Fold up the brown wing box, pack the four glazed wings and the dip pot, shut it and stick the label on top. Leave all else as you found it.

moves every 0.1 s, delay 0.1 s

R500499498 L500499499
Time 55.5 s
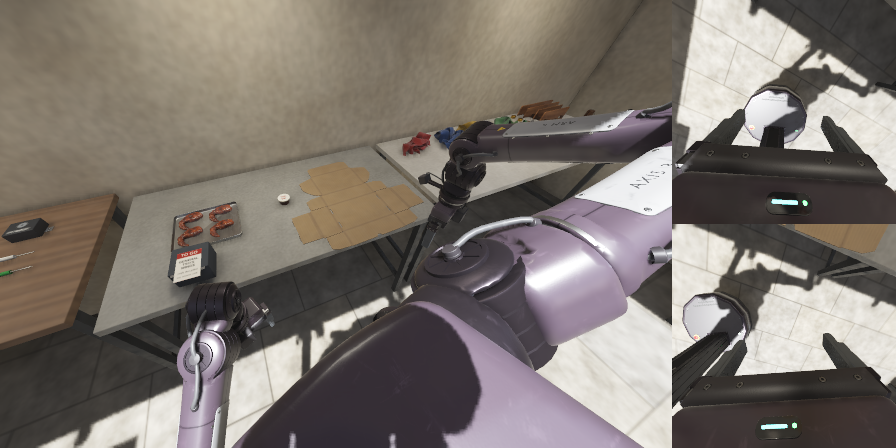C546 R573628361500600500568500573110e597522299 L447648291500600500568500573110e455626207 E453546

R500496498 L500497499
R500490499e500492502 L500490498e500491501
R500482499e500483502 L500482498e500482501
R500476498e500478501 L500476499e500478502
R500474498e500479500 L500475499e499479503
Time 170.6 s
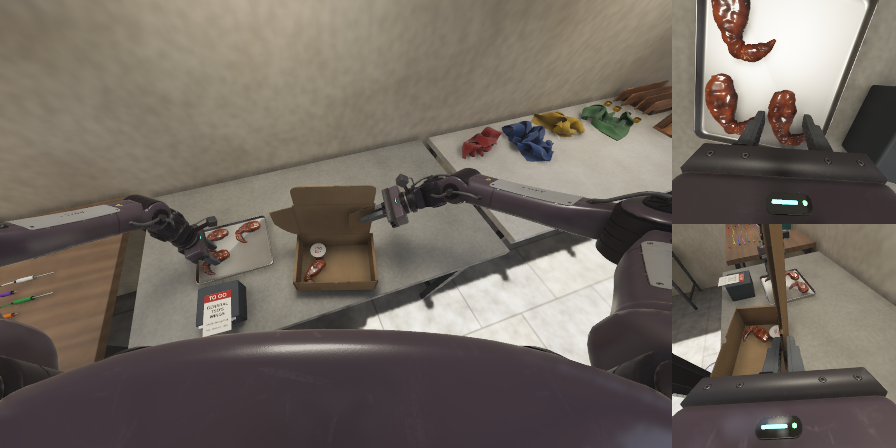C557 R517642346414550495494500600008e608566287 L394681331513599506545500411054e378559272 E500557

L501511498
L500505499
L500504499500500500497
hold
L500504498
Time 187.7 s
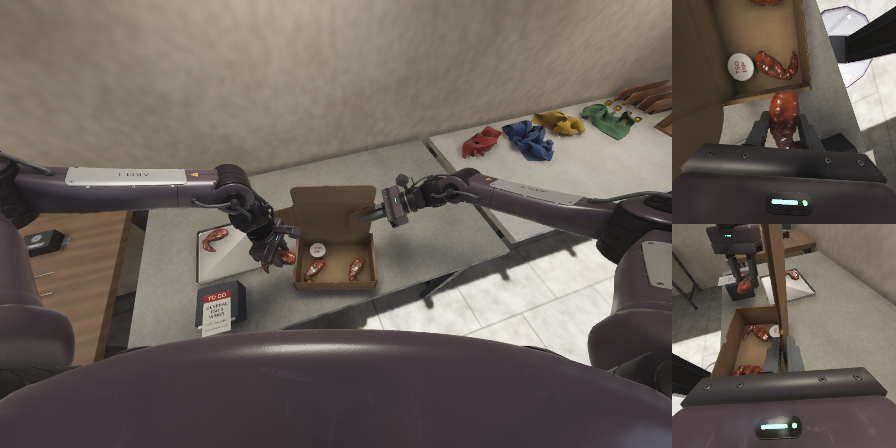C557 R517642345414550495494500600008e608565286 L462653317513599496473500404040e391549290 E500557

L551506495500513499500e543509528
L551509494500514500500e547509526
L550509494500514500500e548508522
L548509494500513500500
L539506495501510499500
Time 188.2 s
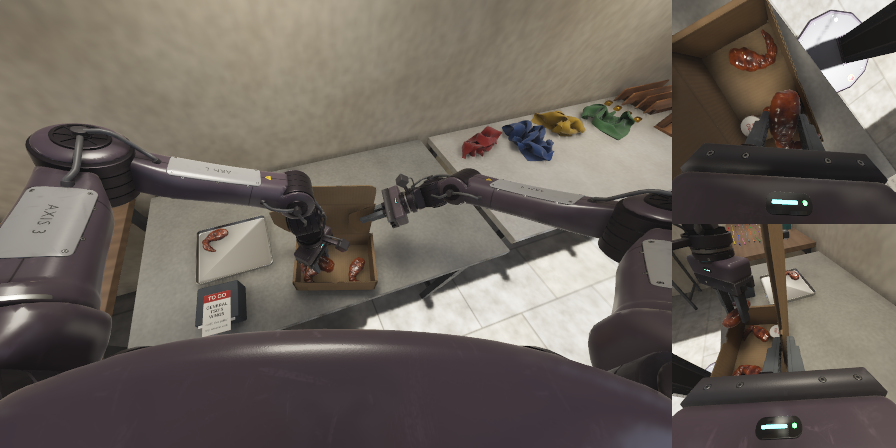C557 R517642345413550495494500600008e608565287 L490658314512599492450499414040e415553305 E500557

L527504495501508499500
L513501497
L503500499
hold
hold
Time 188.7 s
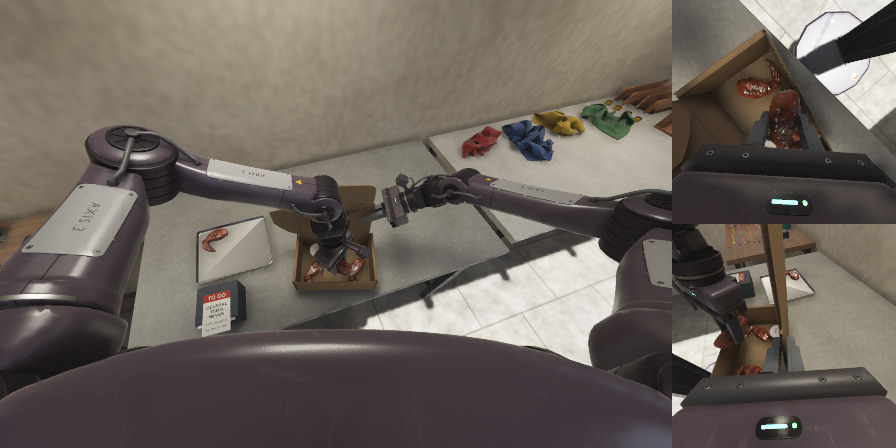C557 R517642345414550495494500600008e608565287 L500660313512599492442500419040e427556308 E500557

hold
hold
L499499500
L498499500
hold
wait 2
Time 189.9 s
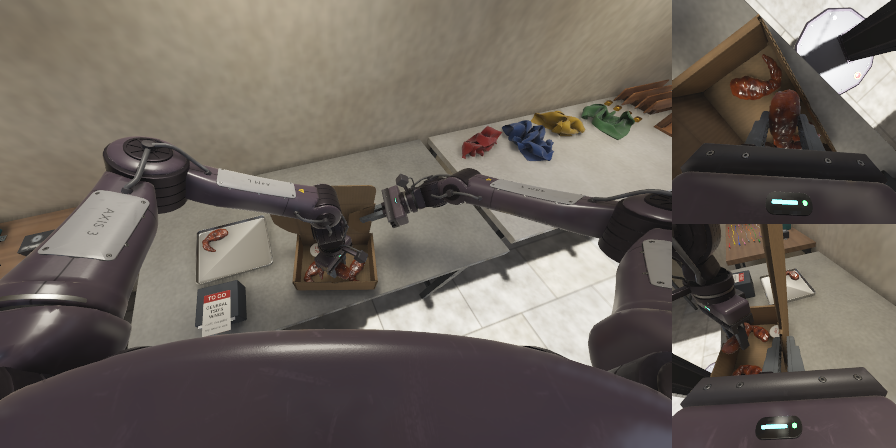C557 R517642345413550495494500600008e608565287 L500669314511599492441500419040e429560308 E500557

L499526499
L499524499
L499523498
L499518499
L499513499500500500511
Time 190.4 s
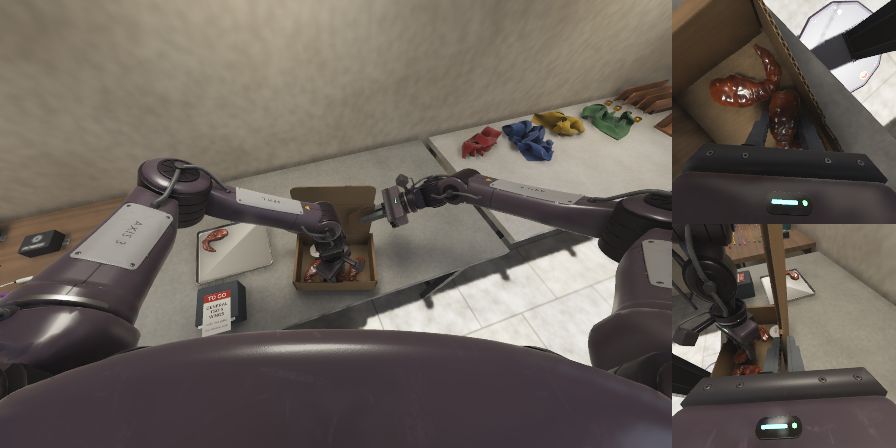C557 R517642345413550495494500600008e608565287 L500683314511599492441500419040e433569307 E500557

L499507499
hold
L499499499
hold
hold
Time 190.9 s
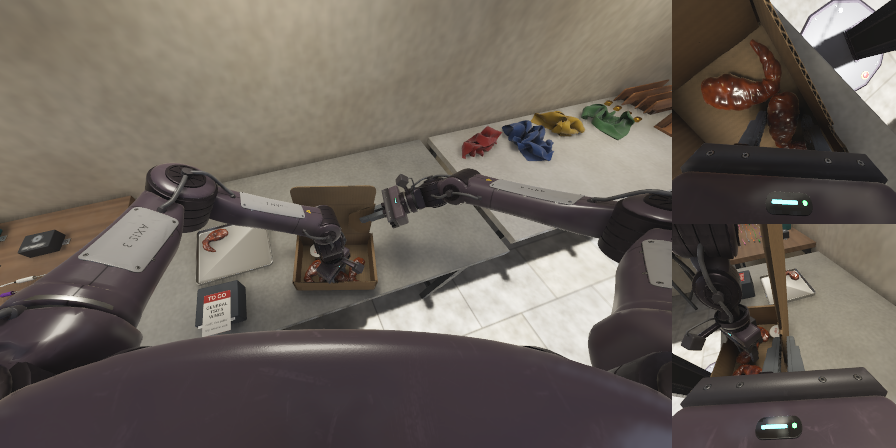C557 R517642345413550495494500600008e608565287 L500686314511599492441500419051e434571306 E500557

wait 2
L499485499
L499470499
L499458499
L497451499e487471504
L490451500500497500500e482469502
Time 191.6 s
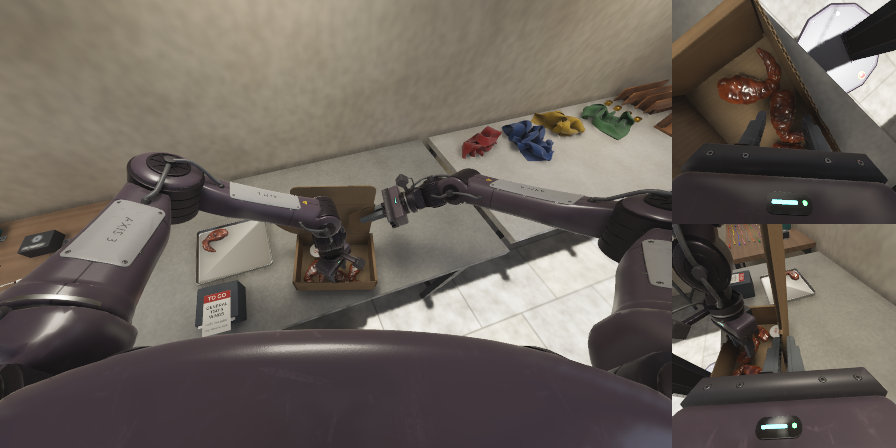C557 R517642345413550495494500600008e608565287 L500675314512599492441500419051e431565307 E500557

L480457501500493500500
L464472502500487500500
L451486504500482500500
L446492504499481500500
L446492504499481500500e455493476
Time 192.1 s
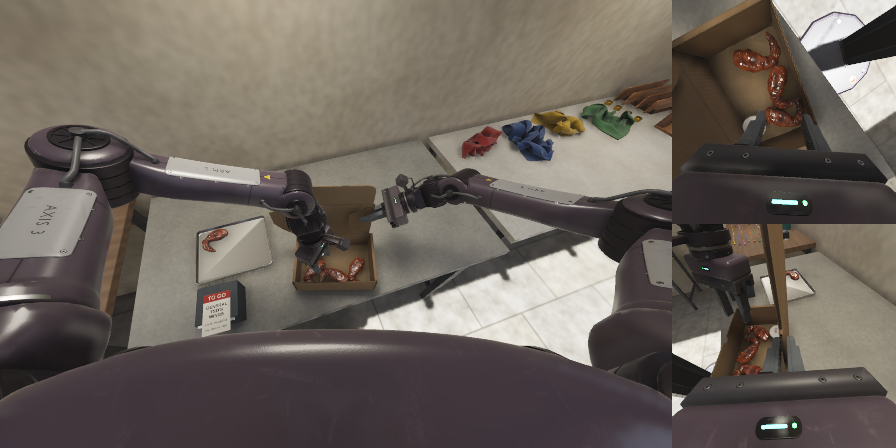C557 R517642345413550495494500600008e607565287 L485656315513599495457501410051e412553304 E500557

L447493504500481500500e458493473
L447495503500482500500e459494469
L446497501500483500500e464495468
L446499500500483500500
L446500501500484501500
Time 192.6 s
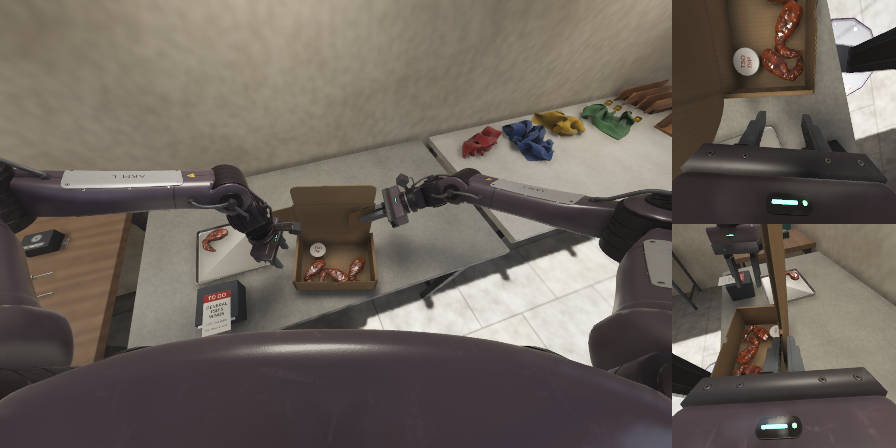C557 R517641345413550495494500600008e608565287 L456652318515599499491500400051e388549287 E500557

L446500501500484501503
L447501504500484500500
L448503508500484500500
L452507517500485500500e494500489
L456511525500486500500e501500503
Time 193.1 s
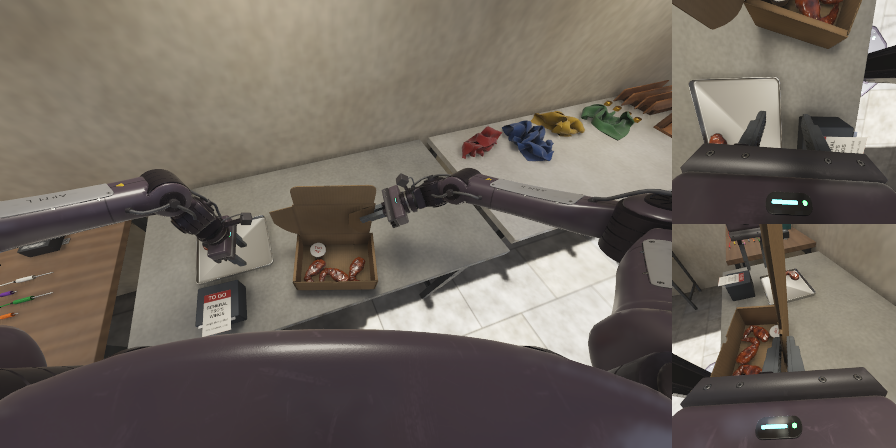C557 R517641346414550495494500600008e608565287 L427653320514599503523500403051e375550267 E500557

L459513531500487501500
L461514532500487501500
L462513533500487500500
L461513532500487500500
L461513533501487500500
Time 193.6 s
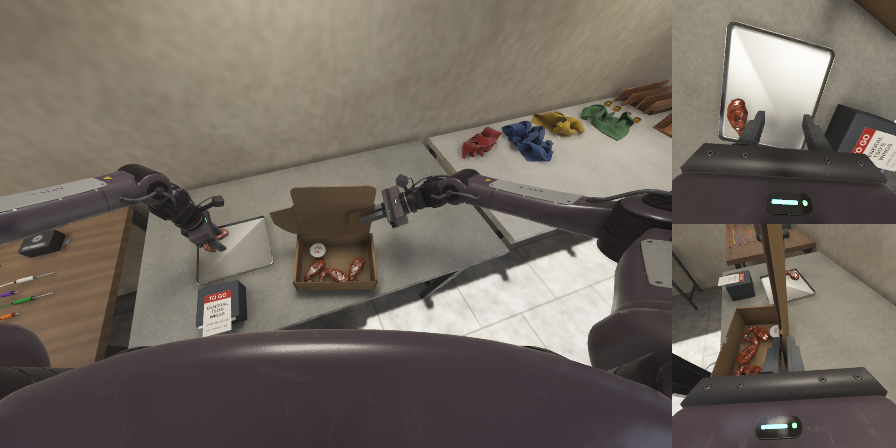C557 R517642345414550495494500600008e608565287 L403661336513599506547499412054e377552271 E500557

L463512532501487501500
L470510526501489501500
L479507517501493501500
L489503508500496501500
L497499501
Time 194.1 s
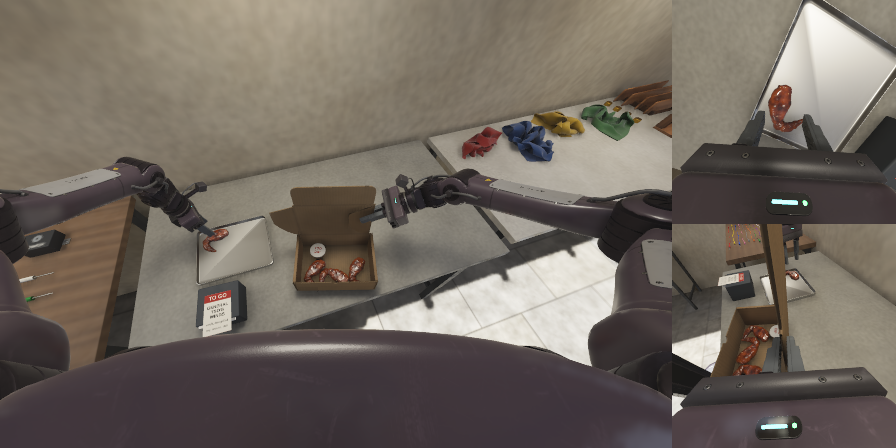C557 R517642345414550495494500600008e608565287 L386668352511599509564500423054e385558281 E500557

hold
L500498498501500500500
hold
hold
L501499499
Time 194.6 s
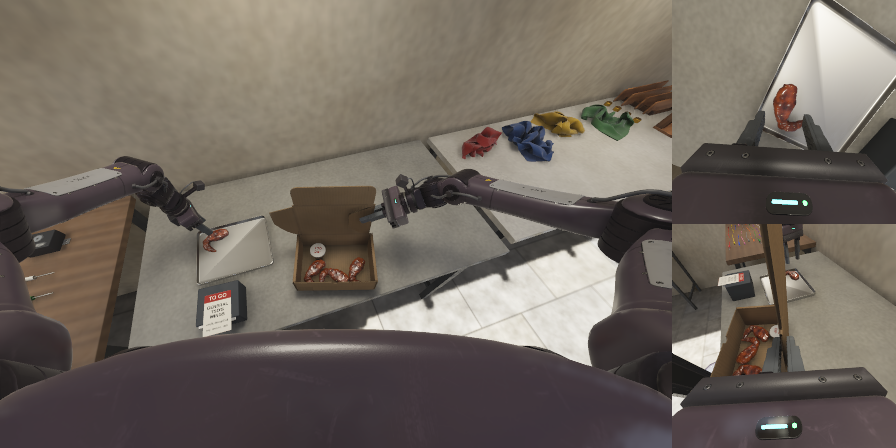C557 R517642345414550495494500600008e608565287 L384668353511599509565500424054e385558282 E500557

hold
L502499499
hold
hold
hold
L501505498500505500500
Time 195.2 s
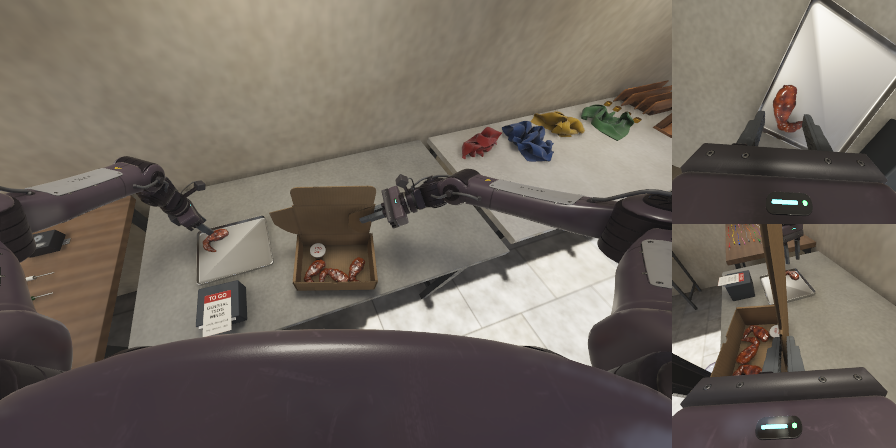C557 R517642345414550495494500600008e608565287 L385668353511599509565500424054e385559282 E500557

L502512498500510500500
L503518498500513500500
L502522498500515500500
L502525498500512500500
L501526497500506500500
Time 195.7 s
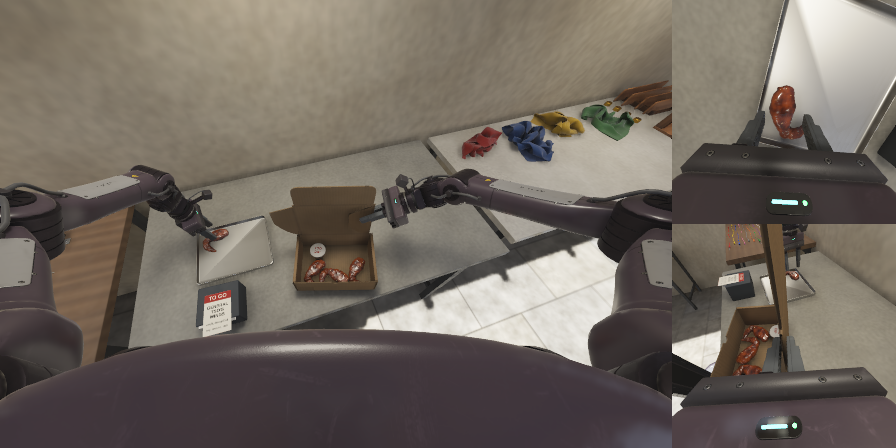C557 R517642345414550495494500600008e608565287 L385678352513599506548500412054e390563286 E500557

L501521498
L501514498
L501506498
Le504500504
hold
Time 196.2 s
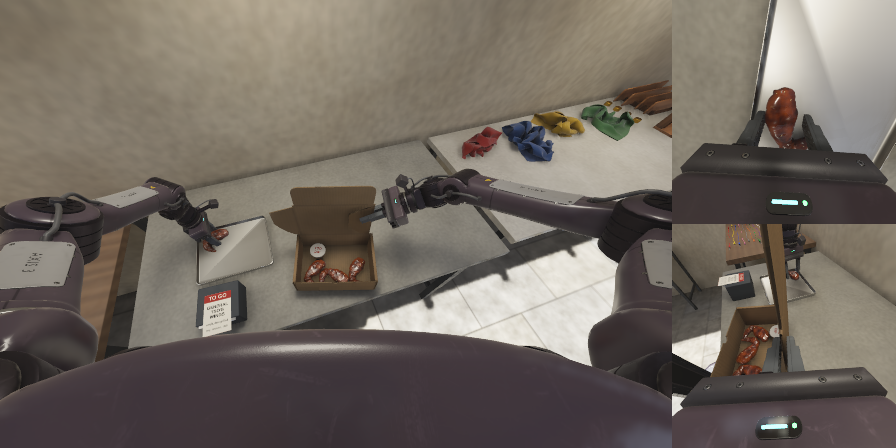C557 R517642345414550495494500600008e608565287 L386687352513599506545500411054e395571289 E500557

L501498498500500501497
hold
L500499498
hold
L501499498500500500497
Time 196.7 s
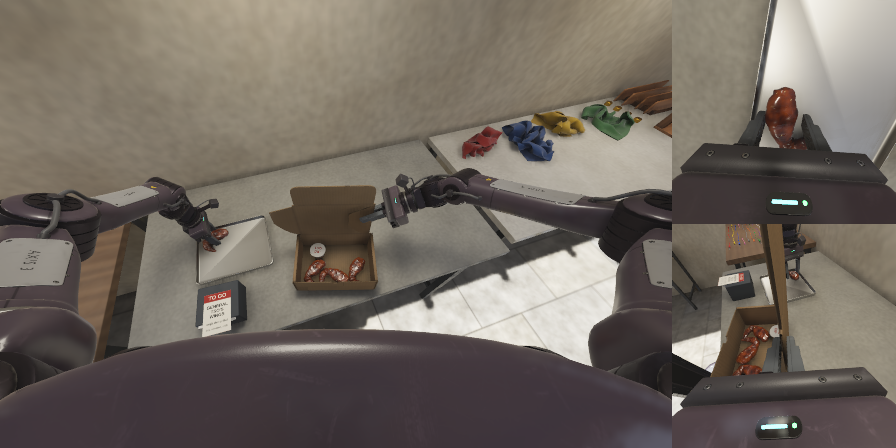C557 R517642345414550495494500600008e608565287 L385686352512599506545500411051e395569289 E500557

hold
L501498499501500500497
hold
L500499498500500500497
L501499498
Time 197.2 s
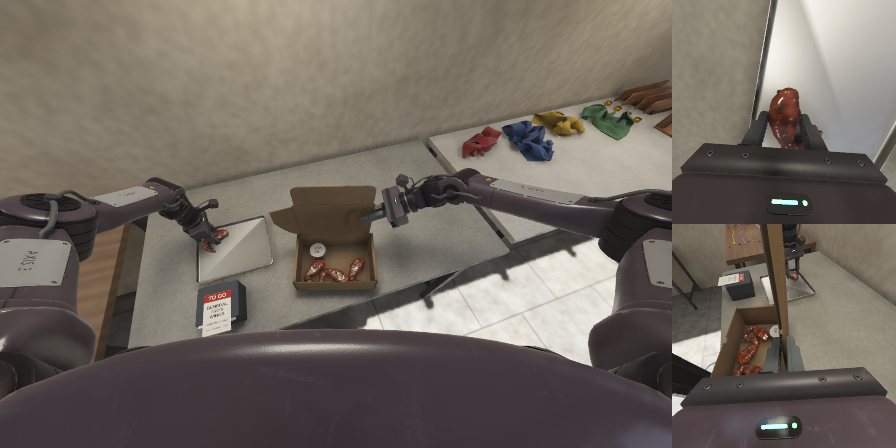C557 R517642345414550495494500600008e608565287 L386686352512599507545500411043e395569289 E500557

L501499498500500500497
hold
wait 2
L500486499500500500497
L500471499
L502458498
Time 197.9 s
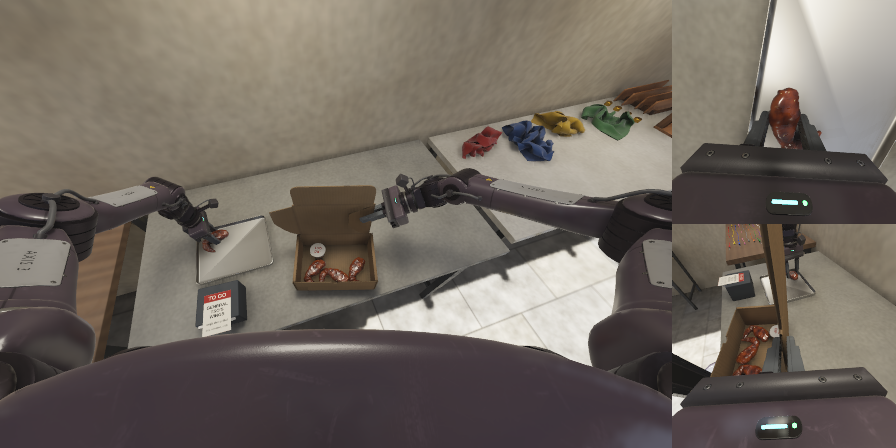C557 R517642345414550495494500600008e608565287 L386684352513599506545500411041e394567288 E500557

L506454494500498500500
L517459485500494500500
L528470475500491500500
L535480469500490499500
L538485467499489499500e487491479
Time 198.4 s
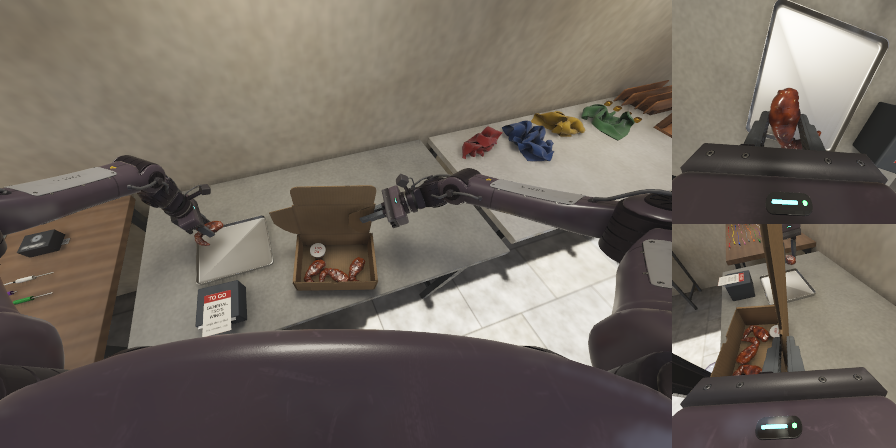C557 R517642345414550495494500600008e608565287 L392664347512599508552501415041e381554277 E500557

L538487467499488500500
L539488467500488500500
L538489466500488500500
L538488467500488499500
L541489470499487499500
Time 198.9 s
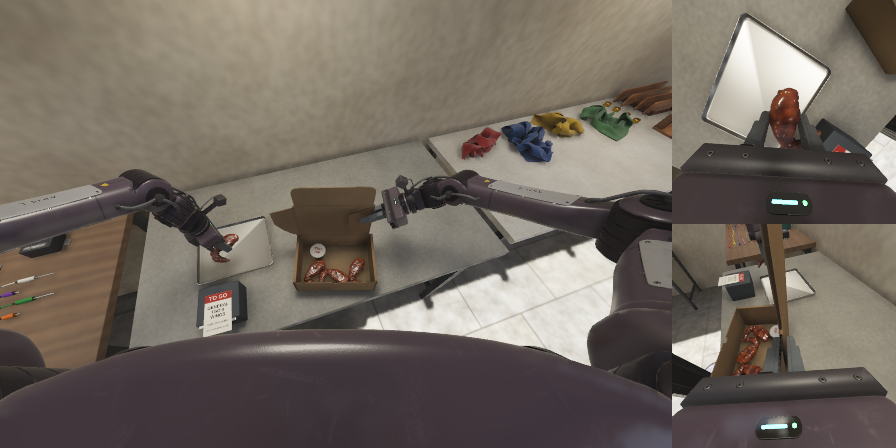C557 R517643345414550495494500600008e608565287 L413658329509599510570501429041e374552265 E500557

L543491475499487500500
L547494483500487500500e511501523
L550497491500486499500e518500534
L551498496499485500500e523504541
L551499497499485500500e529506543
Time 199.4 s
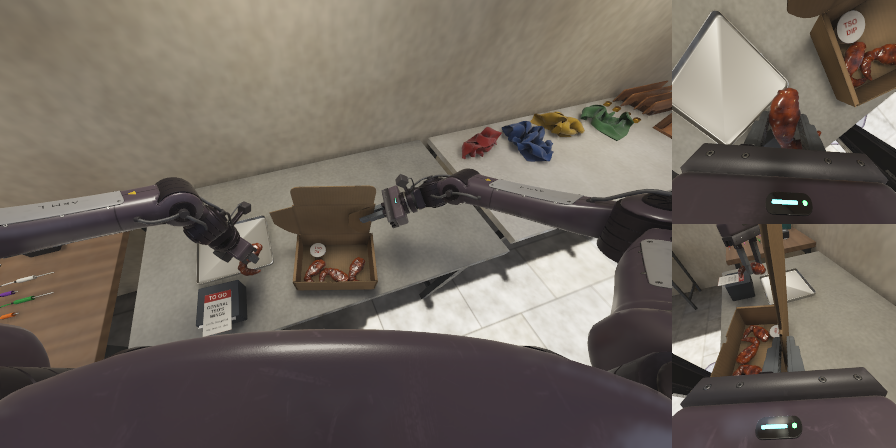C557 R517642346414550495494500600008e608565287 L437653319507599513586500448041e377551272 E500557

L551500498500485499500
L550500500500485499500
L550502502500484500500
L549505506500483500500
L549507509500483500500e550513530
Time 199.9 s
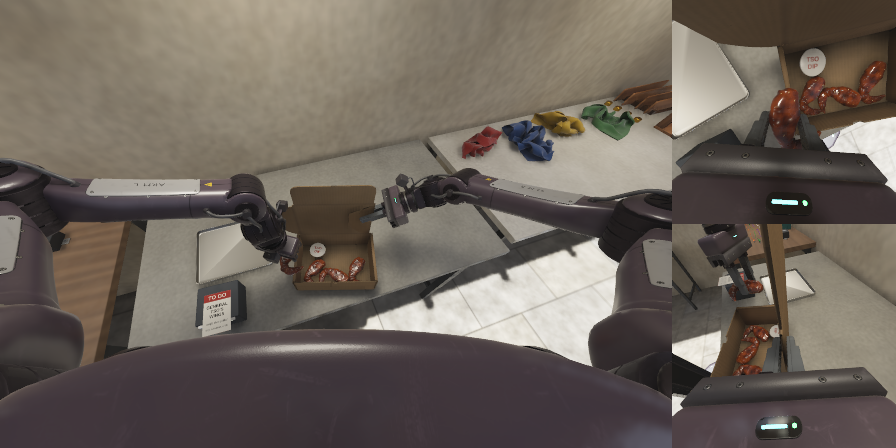C557 R517642346414550495494500600008e608565287 L465653319504599513597500475041e396556294 E500557

L548508511500483500500e553510526
L548508511500482499500
L546508511501483499500e547529509
L537506509501486500500e536541499
L524505505500490500500e525542492
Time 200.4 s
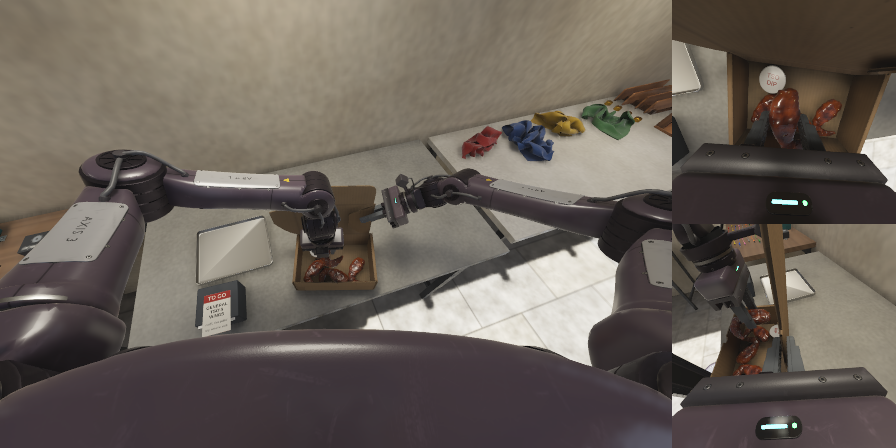C557 R517642345413550495494500600008e607565287 L492658325499599514600500508041e423566305 E500557

L511503502500495500500e514524494
Le505507498
hold
hold
hold
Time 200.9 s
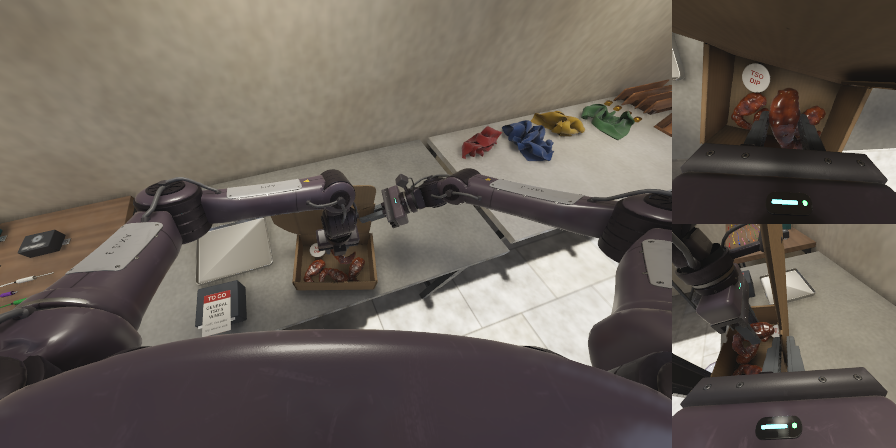C557 R517642345414550495494500600008e608565287 L499660327497599513598500517041e430577303 E500557

hold
L498499499
hold
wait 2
L498508500500499500500
L499517502
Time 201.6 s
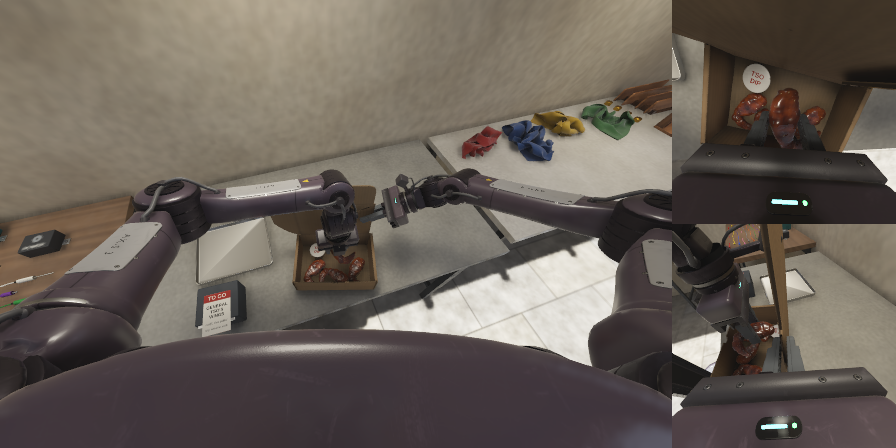C557 R517642345413550495494500600008e608565287 L498660327498599514598500517041e430577303 E500557

L499525504
L499530505
L499529505
L499526505
L499524504
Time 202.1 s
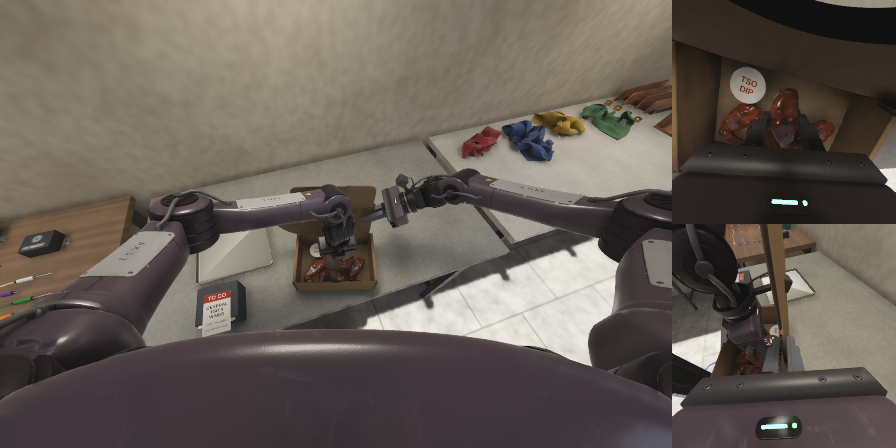C557 R517642345413550495494500600008e608565287 L498675330497599513598501518041e432583301 E500557

L499522503
L499518502
L499512502501500499510
L499505500
L499501499
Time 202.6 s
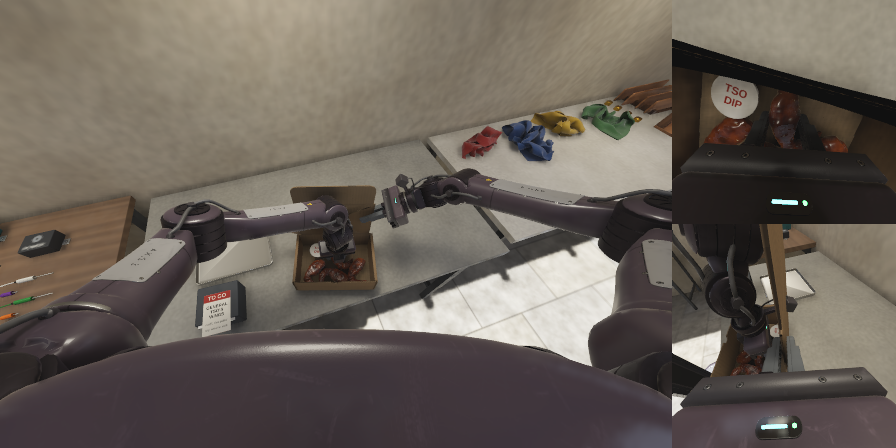C557 R517642345413550495494500600008e607565287 L498686332498599514598500518041e435587299 E500557

hold
hold
hold
L499486497e500492505
L499471495
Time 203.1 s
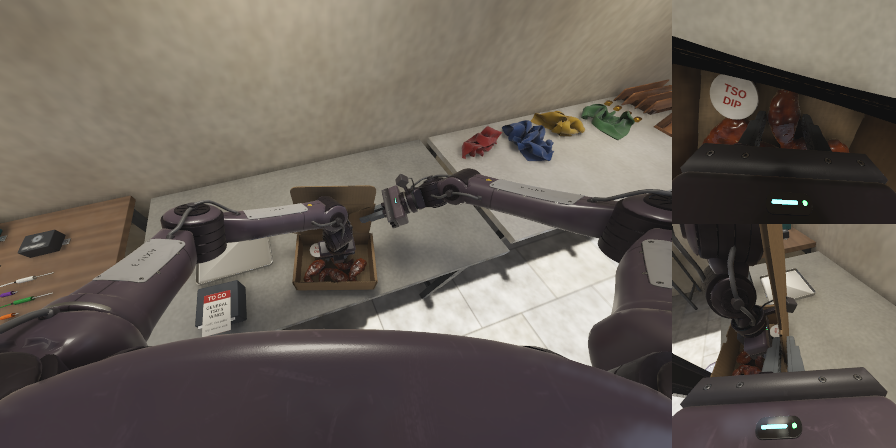C557 R517642345413550495494500600008e607565287 L498685332498599514598500518051e435587299 E500557

L499460493
L497453491
L492451491502501501500e487480507
L484457490504503501507e480480505
L470471489507506501500e466479500
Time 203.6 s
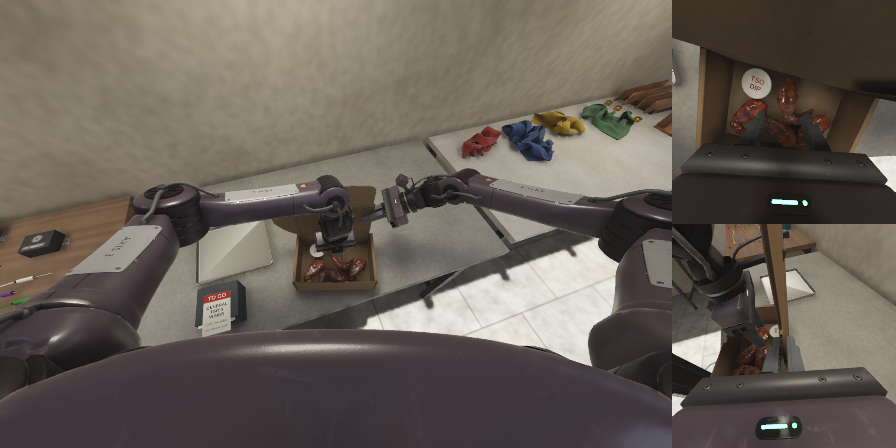C557 R517642345413550495494500600008e607565287 L496662328498599516599499517051e428579302 E500557

L456485488511508501512e453478493
L450491487512510500500
L450492487512510500517
L451491489513510500500
L452492491513510500504e441484454
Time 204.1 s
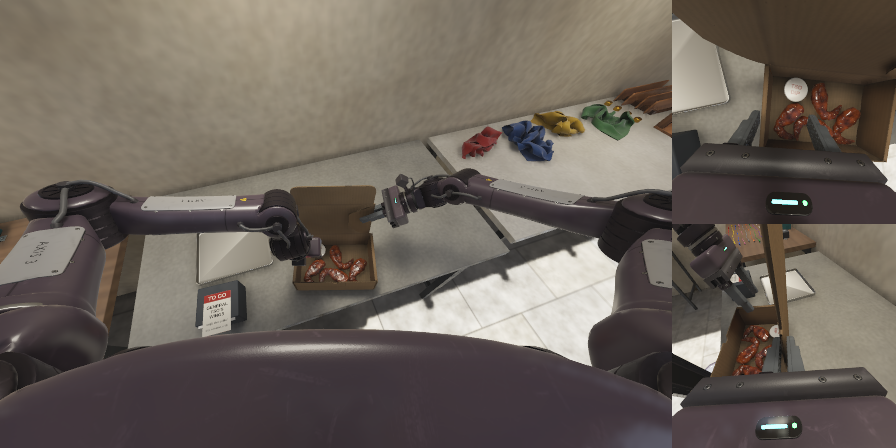C557 R517642345414550495494500600008e608565287 L473654322502593537600498500068e403569295 E500557

L453492500512510500500e443480445
L453491511512510499500e449478436
L454491520512510498500e462479438
L456491527513509498505
L458491529513509497500
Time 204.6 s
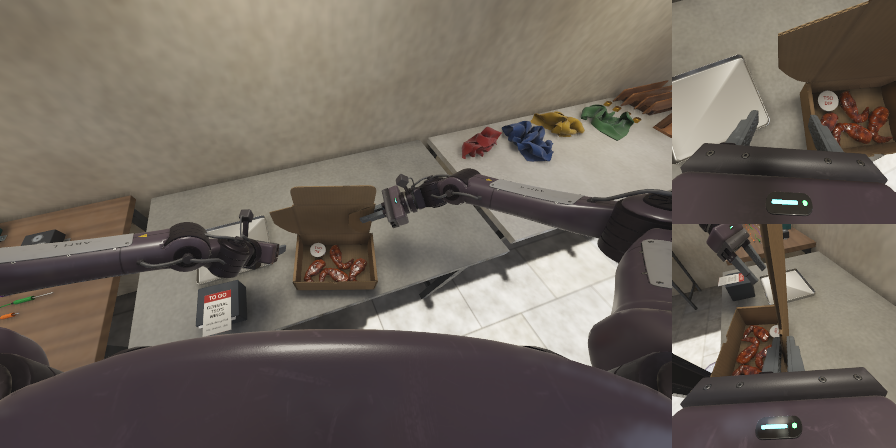C557 R517642346414550495494500600008e608565287 L447650327512582556598499481077e374559265 E500557

L460491528512509497500
L467493522510508498500
L476495515507506499500
L488496508
hold
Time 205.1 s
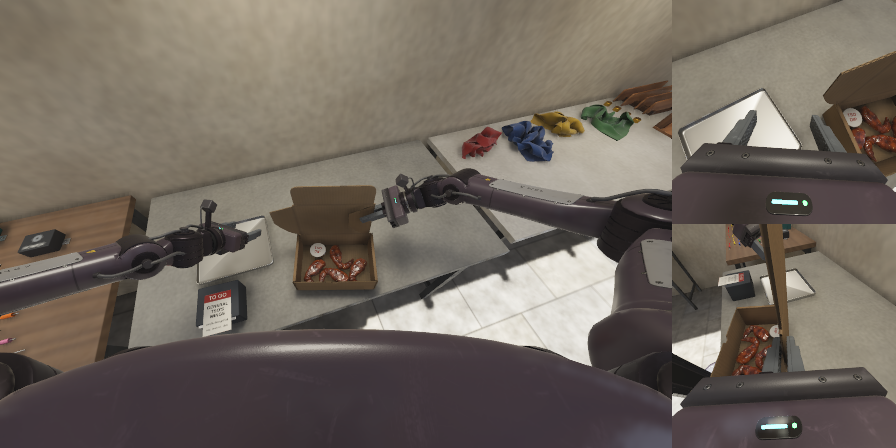C557 R517642346414550495494500600008e608565287 L430646339523571567595500468077e369554247 E500557

L501499500501500500500
hold
hold
hold
hold
L502500498
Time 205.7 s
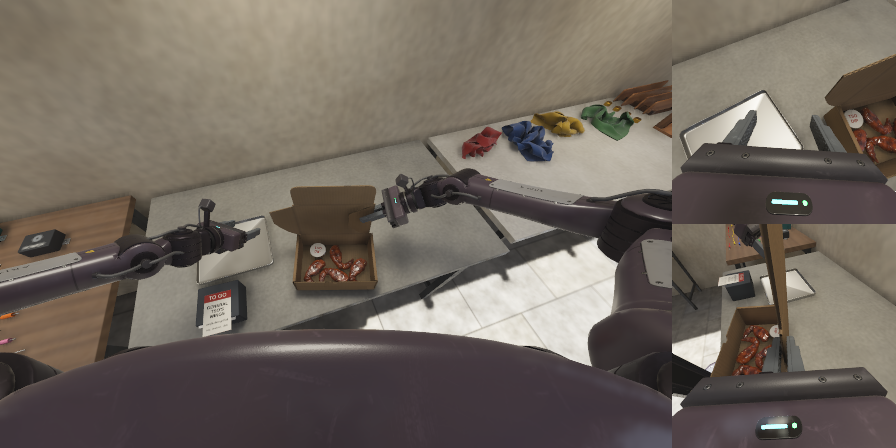C557 R517642346414550495494500600008e608565287 L429646340523570567595500468077e369554247 E500557

hold
hold
L501499499
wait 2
L503500510
L506500521
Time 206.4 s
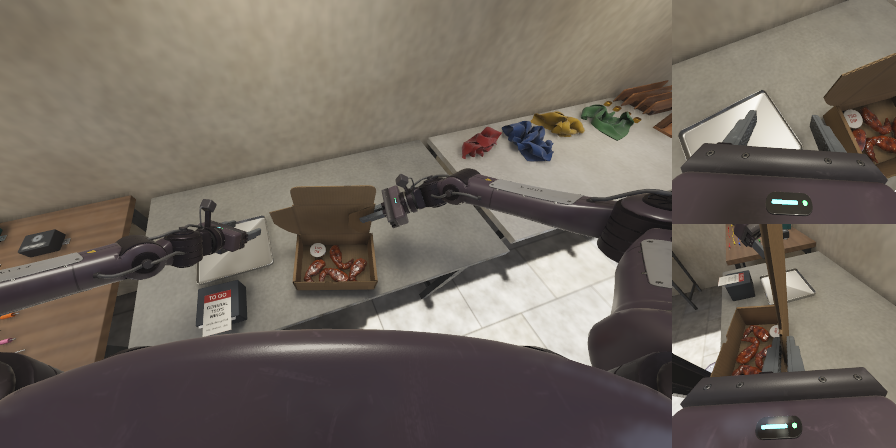C557 R517642346414550495494500600008e608565287 L430647340523570567595500468077e369555247 E500557

L510501531
L512502535500501500500
L513501525e510504529
L513500508
L511499488
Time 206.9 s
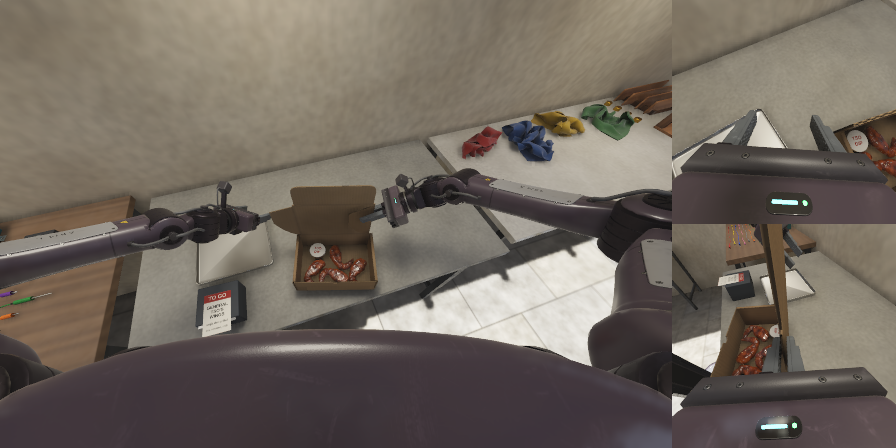C557 R517642345414550495494500600008e608565287 L436648355524570567594500467077e373557260 E500557

L508499474
L507499469
L509499469
R500499500500500500500 L513500471502501499500
L517500474504501498500
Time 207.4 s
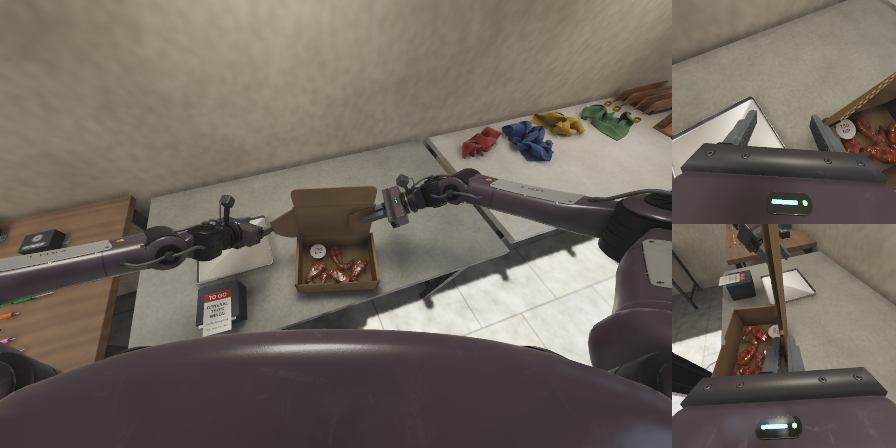C557 R517642346414550495494500600008e608565287 L440647342524570568594500467077e371557257 E500557

L521500477506502498500
L524500482507505498500
L524499491506514498500
L523497500505523498500e502498507
L521496507504526497500e503496511
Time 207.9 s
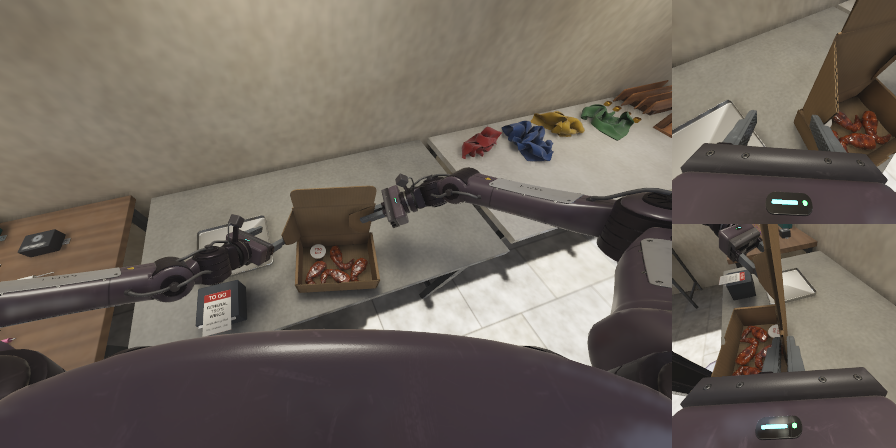C557 R517642346414550494493500600008e608565288 L452647334537561570588500453077e371560255 E500557

L521496510504527497500e504497515
L522495511503527496500
L523494510503527496497
L524494509503527496500
L524494507502527496489
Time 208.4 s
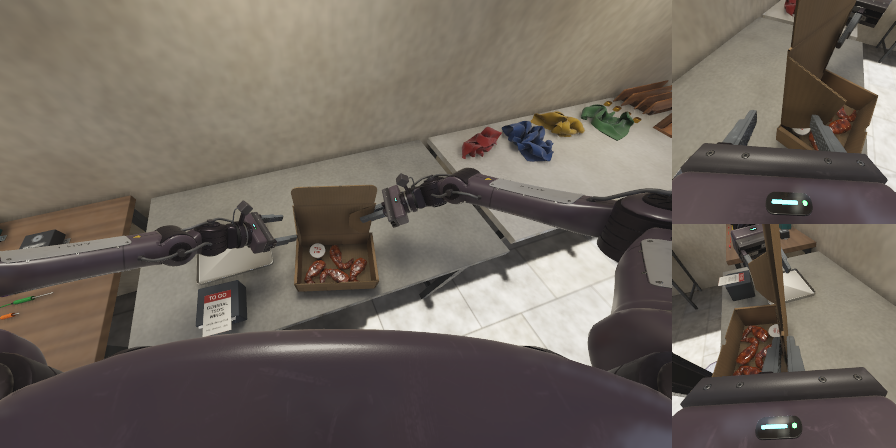C557 R517642346414550495494500600008e608565287 L464646340571554545553500415077e374559263 E500557

L524494505501527497500
L524494503501526498461
L525494503500524498500e526498537
L525493504500520499463e528496536
L515495506500514500500
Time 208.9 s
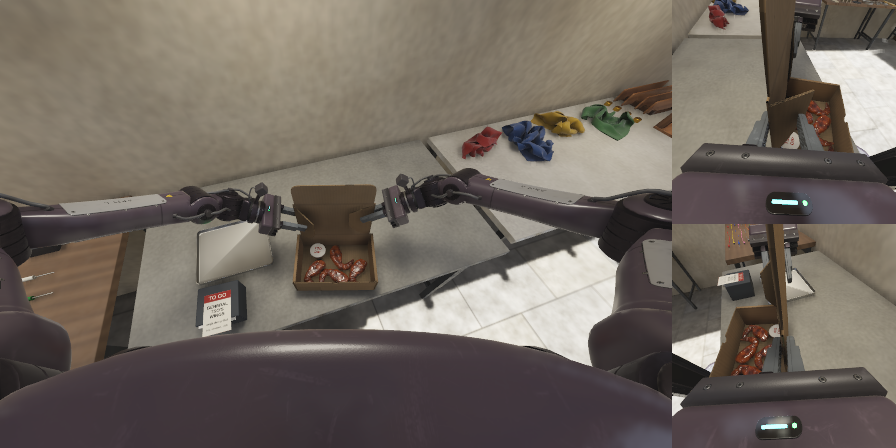C557 R517642346414550495494500600008e608565287 L477643343586550506507500400031e384559281 E500557

R499499498500500500540 L503497505500509500476
R498499498500500500540 L497499503
R499498498500500500540 L498499500
R511496498500500499540
R527494499500502497527
